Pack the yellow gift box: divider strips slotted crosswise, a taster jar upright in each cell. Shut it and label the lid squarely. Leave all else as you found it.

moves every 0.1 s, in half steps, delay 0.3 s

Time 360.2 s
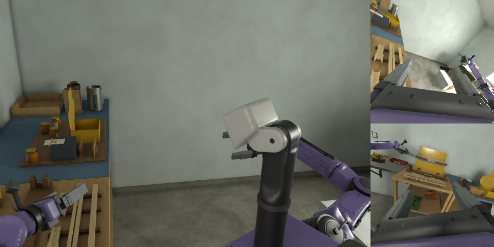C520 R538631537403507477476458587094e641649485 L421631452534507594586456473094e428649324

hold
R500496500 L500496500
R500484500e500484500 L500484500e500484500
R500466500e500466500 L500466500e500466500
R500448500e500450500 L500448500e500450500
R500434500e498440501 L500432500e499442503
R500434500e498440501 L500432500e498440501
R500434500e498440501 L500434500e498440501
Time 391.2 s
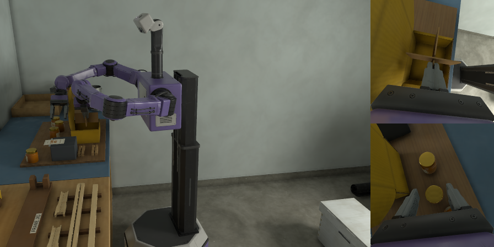C520 R322668708502582443400500498065e381611797 L369655682490584553598499520003e427612587

hold
R498508501 L494518497
R498514501 L490536494
R498522501 L490562494
R498524501 L494578497
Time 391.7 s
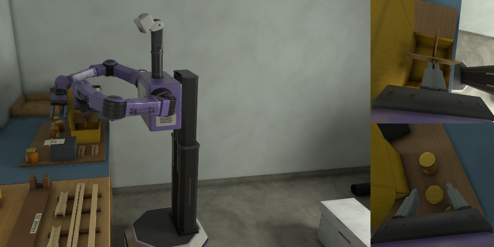C520 R322668708502582443400500498065e381611797 L369656683489584553598500520003e426613587

R500522500 L497586499
R500520500 L500586500
R500516500 L500574500
R500516500 L500556500
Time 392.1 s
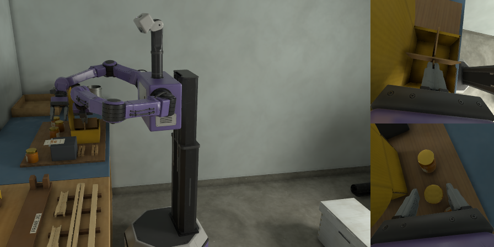C520 R322671708502582442400501498065e381612797 L367665682490584553598500520003e425616587

L500536500
R500506500500500500471 L500518500500500500517
hold
hold
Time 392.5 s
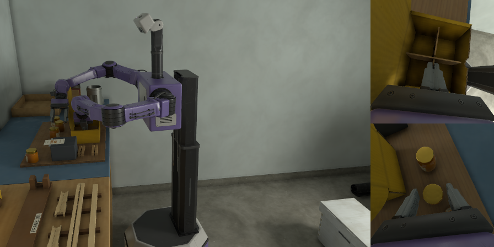C520 R322674708502582442400500498065e381613797 L367676682490584553598499520003e425621588

hold
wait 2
R500482500 L500468500
R501460502500502500500 L502438499
R502430515500512500500 L502422495
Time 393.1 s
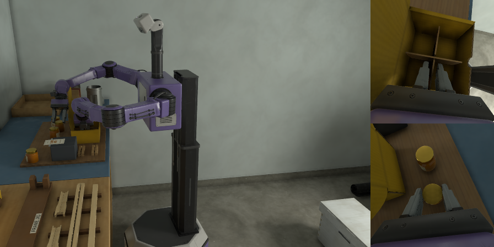C520 R322674708502582442400500498046e381614797 L367677682490584553598499520020e425622588

R507408533500526500500 L507426484501498502505
R517392562500544500500 L513442454501494502500
R530386582500558500500 L518452418501490502508
R547386591500566500500 L519460379500486500500
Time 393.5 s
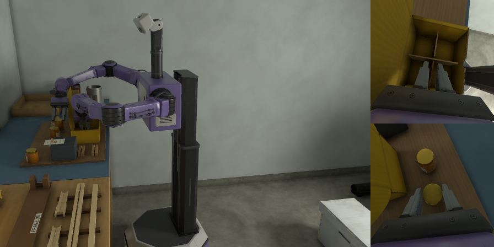C520 R322670708501582443400501499046e381612797 L367671682490584553598499520020e425619587

R565392587500566500500 L515462351500484500508
R584404567500562500500 L497462341502482499500
R596418544500558500500 L477460345502482499508
R601436516500554500500 L449460366502484499500
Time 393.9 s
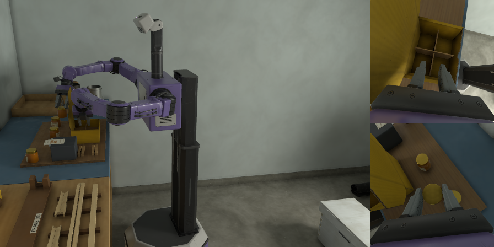C520 R325653719486582445403500525046e393609809 L369662672486584553597500524032e433616581

R598454491500552500500 L426462390502486499507
R589476463500552500500 L409468425500488500500
R577496438500554500500 L398476459501490502506e443498530
R561520408502560499500 L392488499501492502500
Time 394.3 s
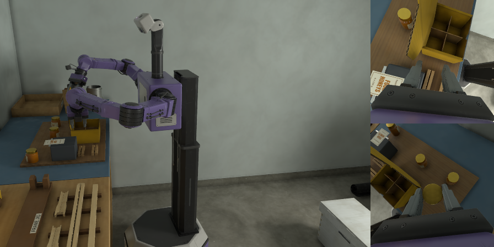C520 R339640728469582452416500555046e405614819 L366656649481583553594500533048e446615573

R543540386500566500500e410392402 L389500535501494502503
R527558372500570500500 L391516575
R515568372498570501500 L396530609
R507568390497560502500 L408542635
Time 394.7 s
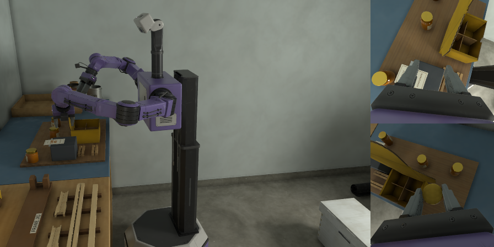C520 R351638720456582464435500576046e404609817 L352652640479583552592500538061e440614576

R504562417497548502500 L419548649
R504542450497530502500 L431554658
L441556660501500502503
L453558644
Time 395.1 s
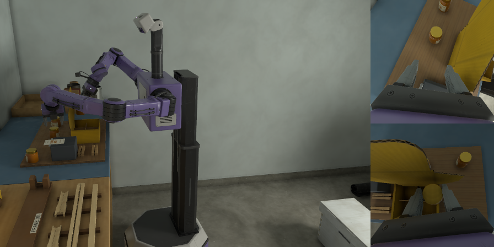C520 R354647701446583482467499594046e387592795 L336655653478582552592499540064e424615589

L464554619
R500500500500502500500 L478538579
L490522543
hold
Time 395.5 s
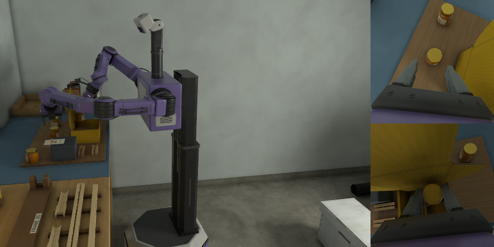C520 R355652695444582488479500598046e382589784 L326663676478582552592499539067e411619607

hold
hold
hold
hold
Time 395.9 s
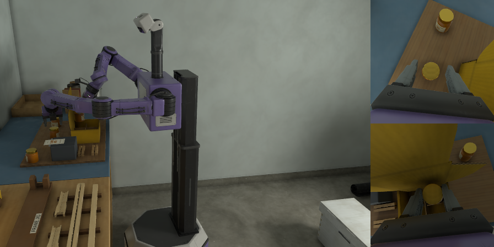C520 R354653695444582489480500598046e382589783 L323668686478582552592499539067e408621615

R502520499 L501506502
R502542499 L500514500
R503564501 L500520500501500502500
R502574499 L500522500
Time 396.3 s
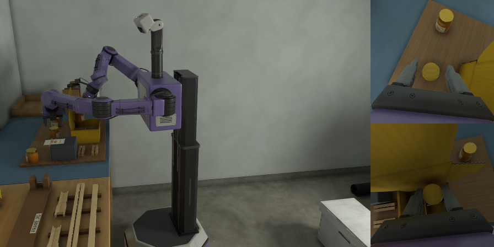C520 R354653695444582489480500598046e382589783 L323668686478582552592500540067e408622615

R503580501 L500520500
R503576501 L500518500
R503564501 L500516500
R503548501 L500514500
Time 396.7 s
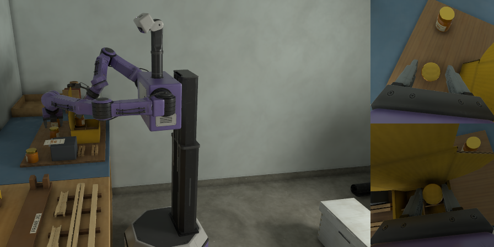C520 R354661695444582489480500598046e380591782 L323671686477582553592500539067e408623615

R503530501 L500510500
R502514499499500498510 L500506500500498500469
R502506499501500497503
hold
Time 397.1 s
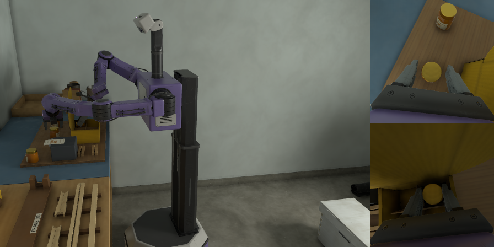C520 R355671695444582489480500598046e377596779 L323673686477582553592500540067e408624615

R501502502500500500500 L500500500500500500500
hold
hold
hold
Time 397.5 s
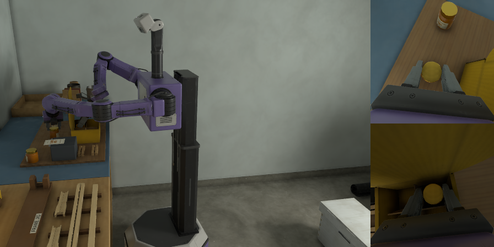C520 R355673695444582489480500598049e377596779 L323674686477582553592500540046e408625615

hold
R499468498 L502482499
R498436501 L502464495500498500500
R498408505 L506446474500492500500
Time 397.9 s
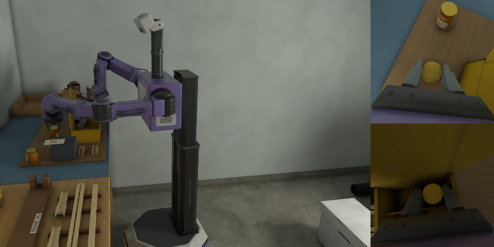C520 R355673695444582489480500598049e377597779 L323674686477582553592500540046e408625615

R501398518500504500503 L514434448500484500500
R500394548500510500500 L526426412500474500500
R495394581501516502500 L534420385500468500500
R487396611501520502500 L544420367500464500500
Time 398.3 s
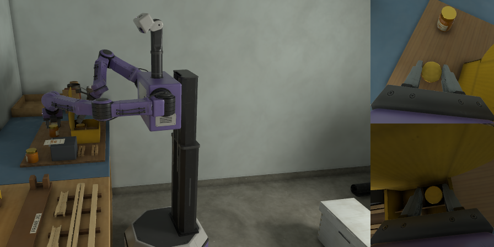C520 R354664696444582489480500598051e379594781 L323669684476582552591500542046e408623613

R477402630501520502506 L553420362500462500500
R463412629500512500500 L563422363502460499500
R446426616502500499504 L571424366502456499500
R427448590501488497500 L583432379502454499500
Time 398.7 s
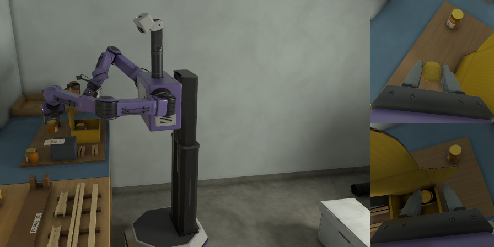C520 R353648708443582493488500599058e387590792 L328658667467582547583501557046e416616599

R413470565501476497500 L592440398500452500500
R399500541502470496500 L601452427499450498500
R389530524502466496504 L607464458499448498500
R384568510502468496500 L606476493501446497500
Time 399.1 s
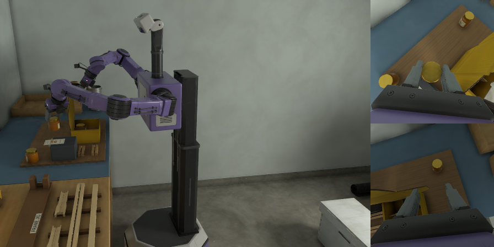C520 R345637725443582493488500599062e398596808 L339646647457581539567500574046e431610583

R383598500502472495500 L601488524502446499500
R388624492502478495500 L587502552500446500500
R397636489502484495500 L569512578500446500500
R415630488502488496500 L542524603500444500500
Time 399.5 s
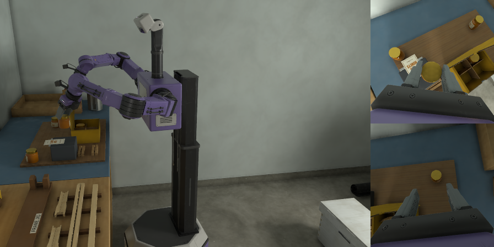C520 R328642728448584484471500596066e398601811 L355641641448582526545500590046e447606575

R437614490501492497500 L516532622500442500500
R462578494 L488540633500442500500
R480544497 L468544635501446502500
L465546616501452502500
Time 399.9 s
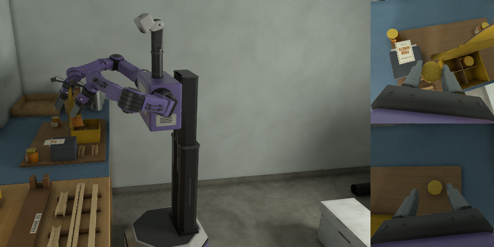C520 R313661727452586481462500593066e390604805 L365643652444582510517500599046e446601577

L468542589501462502500
L478530554501474502500
R502500496
L496506509
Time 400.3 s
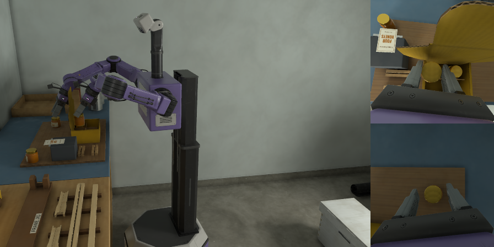C520 R309668726453586480461500592066e386606802 L360650672443582493488501599046e426593596

hold
hold
hold
R500506500 L499520498
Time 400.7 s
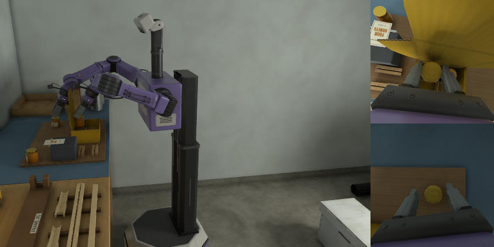C520 R309669726453586480461500592066e386606802 L358653677444582488480500598046e419593606

R500514500 L498542497
R500520500 L500564496
R498522501 L499574498
R498520501 L502578499
R500518500 L503578501
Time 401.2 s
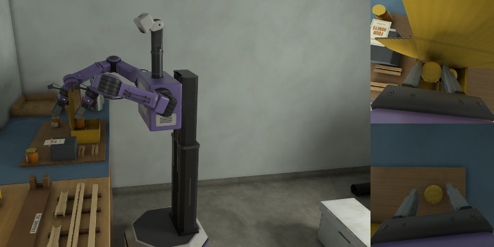C520 R309669726453586480461500592066e386606802 L358655677444582488480500598046e418594606

R500516500 L503566501
R502514499 L503548501
L503530501
R502504499500500500470 L500514500502500499510
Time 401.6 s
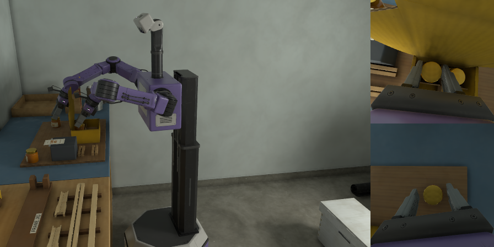C520 R309672726453586480461500592066e386607801 L358667676444582488480500598046e416600606

L502506499502500499503
hold
R500500500 L502502499500500500500
hold
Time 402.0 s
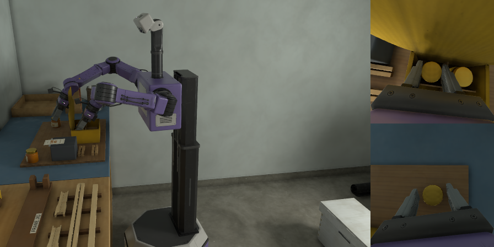C520 R309674726453586480461500592051e385608801 L358673676444582489480500598054e414603607

hold
hold
hold
hold
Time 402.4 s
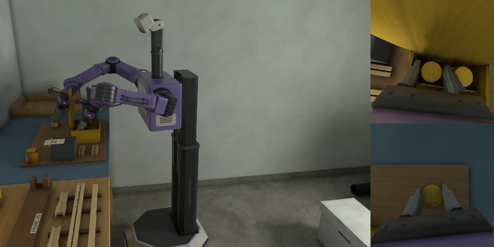C520 R309674726453586480461500592045e385608801 L358673676444582489480500598049e414603607

hold
R501484502 L500468500
R505468502500502500500 L499440498
R526454509500504500500 L502426496
R553450516500506500500 L507432487500498500500
R588446526500510500500 L520452461
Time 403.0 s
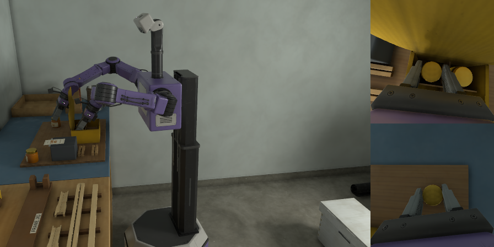C520 R309674726453586480461500592045e385608801 L358672676444582489480500598049e415603606

R619444532500512500500 L530472430501494497504
R639442527500514500500 L537490392501492497500
R650440517500514500500 L541500362500490496507
R642444495502514499500 L532506346500488496500
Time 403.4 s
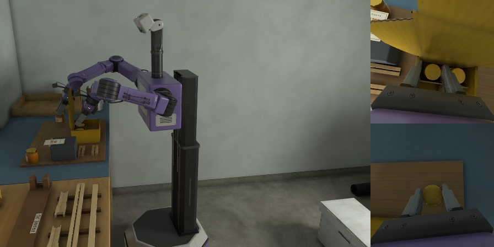C520 R317666729452586482464500593045e390606806 L359662673444582488479500598049e418598604

R628450474502512499500 L515506344502488495511
R608456443502510499500e485466481 L485504352502488496500
R591462417500508500500e460438449 L454502365501490497503
R579468388500506500500 L418500379501492497500
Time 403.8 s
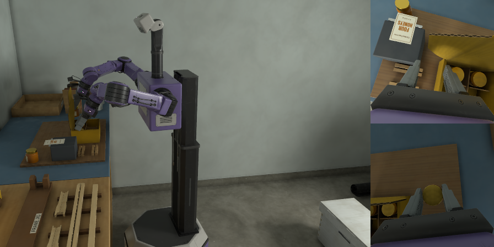C520 R339657731451586485471500596045e400609815 L365662653446583486474500597060e429598590

R574476371 L390500390501492497500
R579486372500504500500 L369502399501494497500e470522512
R584494384499504498500 L356504407499494498503e450526526
R583508412499506498500 L352512416499496498500
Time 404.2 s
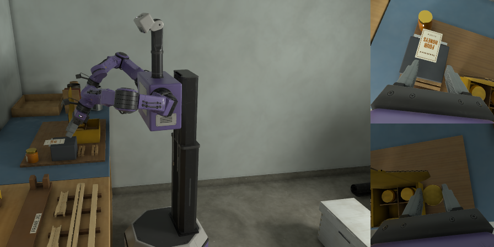C520 R352652721450586487475500597045e396601810 L359662635448584484470499595063e440602579

R574516440499506498500 L356520425499498498500
R552516466 L380530442
L409536457500498500500
L445530476
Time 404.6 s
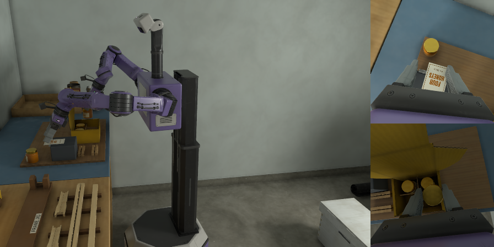C520 R365651702450586490478499598045e387589792 L336663618451585483467500594066e434605582

hold
hold
hold
L498500501
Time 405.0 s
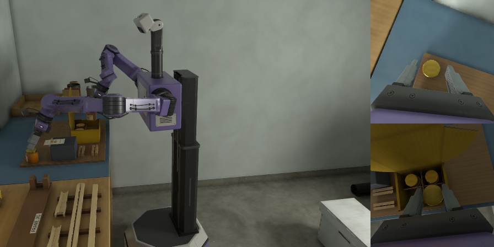C520 R370653699450586490480500598045e385587785 L322668611452586483466500594066e426610588

hold
hold
R502520499 L500506500
R502542499498500501500 L500512500
R502566499 L500518500
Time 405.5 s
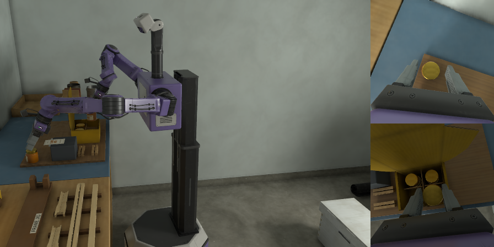C520 R370653699450586490480500598045e385587785 L321669611451586482466500594066e425611589

R500578500 L497520499
R501580502 L497520499
R503578501 L500516500
R503564501 L500514500
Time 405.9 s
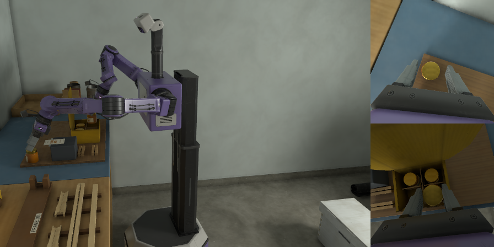C520 R370658698450586489480500598045e383588784 L321670611451586482466500594066e425611589

R503548501 L503512501
R503530501 L500510500
R503516501500500500510 L501506502502502499470
R502506499500500500503
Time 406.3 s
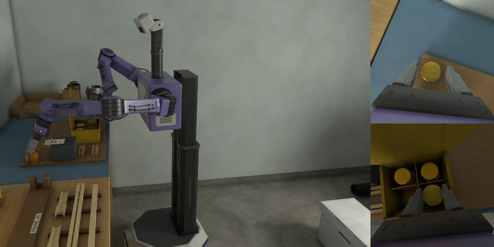C520 R370670698450586489480500598045e379592780 L321673611451586482466500594066e424613589

hold
L500500500500500500500
hold
hold
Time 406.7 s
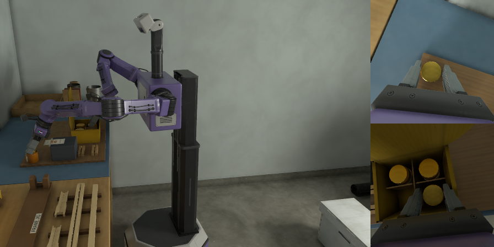C520 R370673698450586489480501598051e378594779 L321674611451586483466500594051e424613589

R500470500 L502478499
R498444501 L502452499
R498426504500498500500 L505412504
R495424507502494499500 L511384512
R481430520503482498500 L524380523
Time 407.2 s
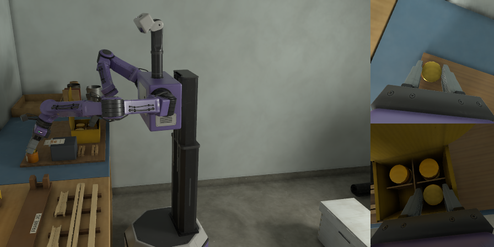C520 R370672698450586489480501598048e378594779 L321673611452586483466500594045e424613589

R463434537504470495500 L541394532
R441432559505456493500 L571416545
R426428576504446491500 L602434555
R414424588505442493500 L629442562
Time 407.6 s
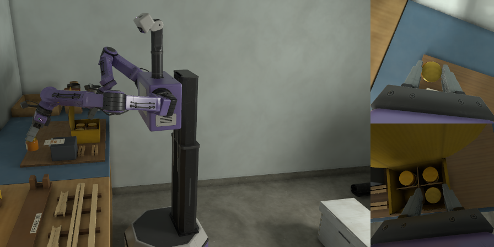C520 R368661700451586488475500597048e382590785 L323657613451586483466499594045e426606589

R412424593505440493500 L648446566499502498500
R409430595504442495500 L649454577499504498500
R409438591504448495500 L643466591499506498500
R410456576504458495500 L625484615502508499500
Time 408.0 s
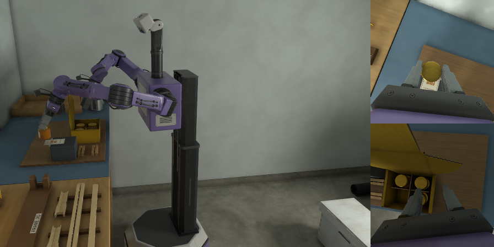C520 R357650711460589478450499587048e392597804 L338646621451586483466499594045e434599585

R415476557504468495500 L607500637502508499500
R416500529506478494500 L585516654502510499500e456478543
R418520505508484493500 L569526663500512500500e431480564
R429530485508488493500 L556538668499512498500
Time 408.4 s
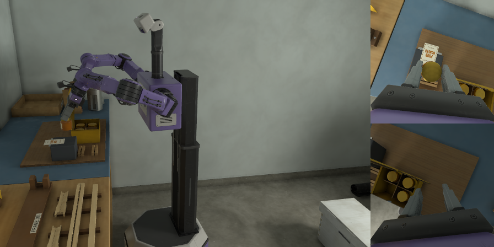C520 R343641724470591470429499570048e400604813 L359641636451586485469500595045e442593582

R446532473506492494500 L546544667500514500500
R468524477 L536548650502512499500
R487514485502498499500 L529546624502510499500
L519534583
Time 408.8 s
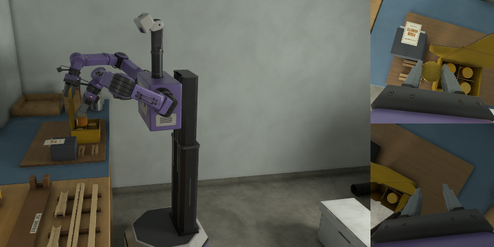C520 R332642726476592471423500564048e395601809 L368644657450586486474500597045e434590590

L510522547
hold
L501504506501502502500
hold
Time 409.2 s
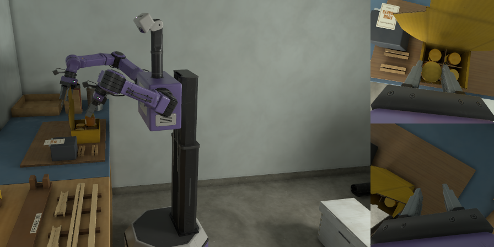C520 R328645723478593472422500562048e392600805 L373651678450586489479500598045e423589603

hold
L503498501
L503502501
L503520501
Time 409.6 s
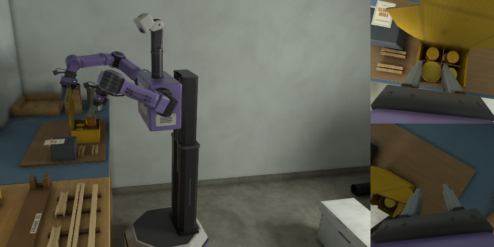C520 R328645723478593472422500562048e392600805 L374652679450586490480500598045e422590605

L503542501500498500500
L504564502
L503576501
L503580501
L503580501
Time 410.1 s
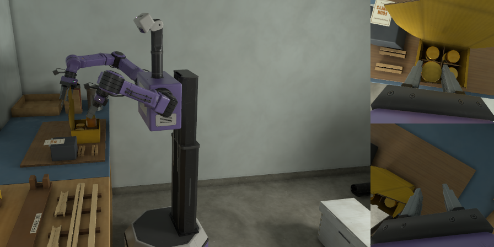C520 R328645723477593472422500562048e392600805 L374655679449586490480500598045e421591605

L503566501
L503550501
L502530499
L502516499500500500510
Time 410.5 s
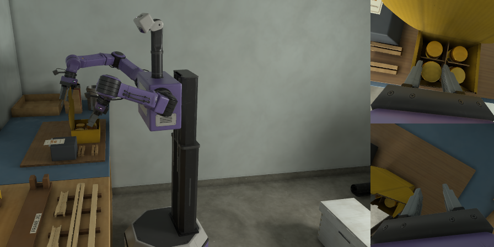C520 R328645723477593472422500562048e392600805 L374667680450586489479500598045e417596606

L502506499500500500503
hold
hold
hold
